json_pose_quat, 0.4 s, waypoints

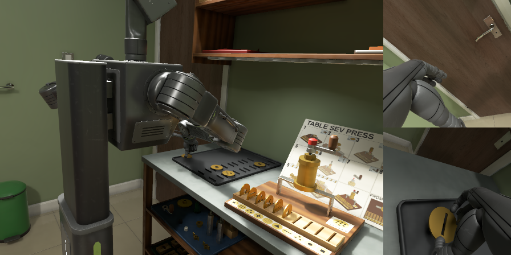R 429 223 865, -2 -2 -100, 73 68 -3, 30, tips 14 11 91, 13 70 92, 5 38 53, -9 35 48, -18 34 43. L 294 609 1157, 31 14 -94, -85 -40 -34, 81, tips 13 10 103, 18 -89 104, 3 -90 105, -11 -90 102, -24 -88 86. Base. Camera -286 -712 1304, 60 76 -24, 80 -60 6
{"right": {"position": [0.429, 0.223, 0.865], "rotation": [0.007, -0.400, -0.916, 0.014], "gripper": 0.030, "thumb": [0.014, 0.011, 0.091], "index": [0.013, 0.070, 0.092], "middle": [0.005, 0.038, 0.053], "ring": [-0.009, 0.035, 0.048], "little": [-0.018, 0.034, 0.043]}, "left": {"position": [0.294, 0.609, 1.157], "rotation": [0.145, -0.831, 0.530, -0.093], "gripper": 0.081, "thumb": [0.013, 0.010, 0.103], "index": [0.018, -0.089, 0.104], "middle": [0.003, -0.090, 0.105], "ring": [-0.011, -0.090, 0.102], "little": [-0.024, -0.088, 0.086]}, "base": [0.000, 0.000, 0.000]}

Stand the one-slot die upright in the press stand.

{"right": {"position": [0.429, 0.223, 0.869], "gripper": 0.015, "thumb": [0.013, 0.018, 0.089], "index": [0.014, 0.060, 0.090], "ring": [-0.009, 0.036, 0.047], "little": [-0.018, 0.035, 0.043]}}
